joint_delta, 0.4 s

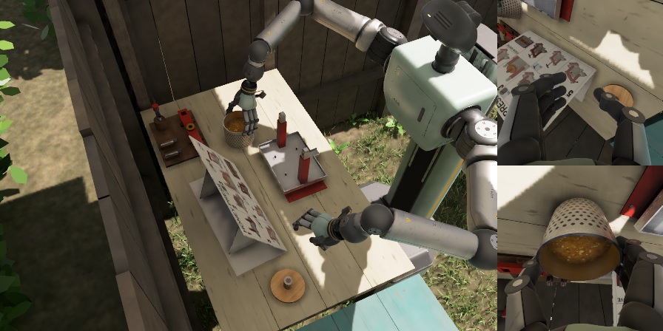R joints 112 64 -119 102 -60 0 22, 594 -373 93, 34 10 -94, -28 96 0, 113, tips 0 -67 146, 23 60 147, 0 63 147, -23 60 147. L joints 87 56 -73 97 -73 14 63, 603 205 189, 23 -52 -82, -25 79 -57, 43, tips 0 31 145, 23 -30 147, 0 -30 147, -23 -30 147. Torso joints 664. Base. Camera 969 704 1366, -21 -55 -81, -92 40 -4

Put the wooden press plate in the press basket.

R538498485508484514509485t500539502i500476501m500476502r500477501 L501501501502499500501501t500500500i500500500m500500500r500500500 B500500500
